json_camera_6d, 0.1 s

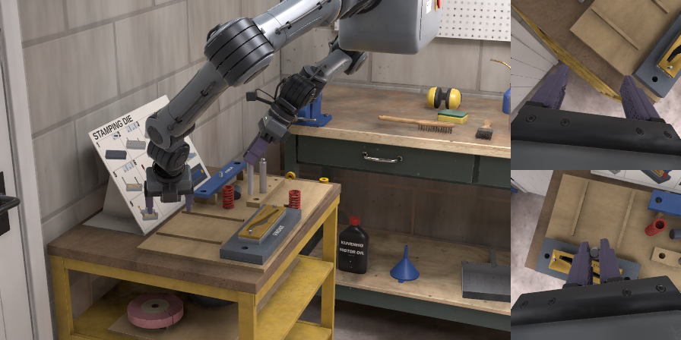R -13 -33 2018, -57 78 24, -7 -34 94, 15. L -195 79 1804, -8 58 81, 99 -6 14, 76. Base. Camera 1710, -1 -94 -34
{"right": {"position": [-0.013, -0.033, 2.018], "rotation": [-0.818, -0.520, -0.248, -0.068, -0.342, 0.937], "gripper": 0.015}, "left": {"position": [-0.195, 0.079, 1.804], "rotation": [-0.132, -0.813, 0.567, 0.988, -0.061, 0.143], "gripper": 0.076}, "base": [0.000, 0.000, 0.000]}

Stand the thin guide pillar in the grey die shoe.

{"right": {"position": [-0.018, -0.016, 1.969], "rotation": [-0.805, -0.486, -0.341, -0.188, -0.336, 0.923], "gripper": 0.000}, "left": {"position": [-0.196, 0.079, 1.803], "rotation": [-0.132, -0.813, 0.566, 0.988, -0.061, 0.143], "gripper": 0.076}, "base": [0.000, 0.000, 0.000]}
